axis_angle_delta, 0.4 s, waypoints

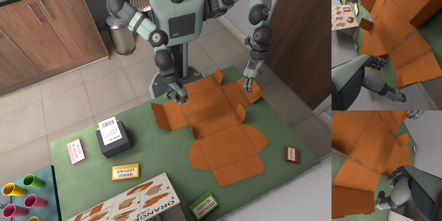R 567 -164 114, 16 -42 -89, 47 83 -31, 22, tips 14 15 90, 14 63 91, 5 37 62, -8 34 56. L 558 201 107, 15 42 -90, -49 82 30, 81, tips 13 10 103, 18 -89 104, 3 -89 105, -11 -88 102. Base. Camera 1023 -252 821, -51 5 -86, 24 97 -9

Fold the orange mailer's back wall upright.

right position: 0.0 0.0 0.0; gripper: 6.1; thumb: 0.1 -2.2 1.3; index: 0.2 2.3 1.4; middle: -0.2 3.2 4.1; ring: -0.1 2.6 4.1
left position: 0.0 0.0 0.0; thumb: 0.0 0.0 0.0; index: 0.0 0.0 0.0; middle: 0.0 -0.1 0.0; ring: 0.0 -0.2 0.0
base: 0.0 0.0 0.0
